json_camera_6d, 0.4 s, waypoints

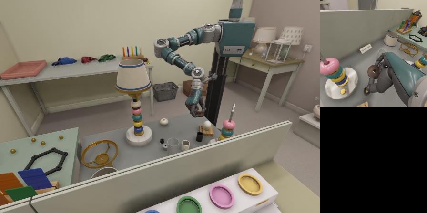R 208 48 812, 33 93 19, -71 37 -60, 25, tips 17 20 107, 16 74 108, 6 45 63, -10 42 56, -22 42 51. Base. Camera 659, -1 -86 -52
{"arm": {"position": [0.208, 0.048, 0.812], "rotation": [0.623, -0.065, -0.780, -0.710, 0.371, -0.598], "gripper": 0.025, "thumb": [0.017, 0.020, 0.107], "index": [0.016, 0.074, 0.108], "middle": [0.006, 0.045, 0.063], "ring": [-0.010, 0.042, 0.056], "little": [-0.022, 0.042, 0.051]}, "base": [0.000, 0.000, 0.000]}

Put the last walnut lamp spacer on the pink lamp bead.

{"arm": {"position": [0.302, -0.032, 0.693], "rotation": [0.623, -0.066, -0.779, -0.709, 0.373, -0.599], "gripper": 0.010, "thumb": [0.018, 0.035, 0.102], "index": [0.018, 0.059, 0.102], "middle": [0.006, 0.045, 0.063], "ring": [-0.011, 0.042, 0.056], "little": [-0.021, 0.041, 0.051]}, "base": [0.000, 0.000, 0.000]}
